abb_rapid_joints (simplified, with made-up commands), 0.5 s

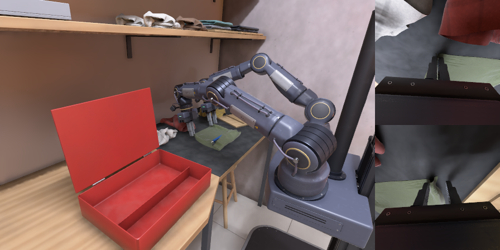R joints -4 58 -5 58 -13 83 13, 563 -197 23, -31 3 -95, -10 -100 0, 36. L joints -17 77 8 32 -20 95 21, 582 -1 19, -31 2 -95, -9 -100 0, 3. Torso joints 441. Base. Camera 57 845 471, 51 -77 -38, -83 -56 2
T_ROB_R: MoveAbsJ [-3.8,58.1,-5.1,57.5,-13.1,83.1,12.9], v10, fine, tool0;
T_ROB_R: g_MoveTo 35.6;
T_ROB_L: MoveAbsJ [-17.5,77.5,7.8,32.5,-20.3,95.1,21.2], v10, fine, tool0;
T_ROB_L: g_MoveTo 2.5;
Set_torso [440.5];
Set_base [0.0,0.0,0.0];

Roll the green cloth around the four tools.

T_ROB_R: MoveAbsJ [-7.9,49.8,-4.8,68.7,-12.5,81.9,16.9], v150, fine, tool0;
T_ROB_L: g_MoveTo 3.7;
Set_base [0.0,-0.2,0.0];
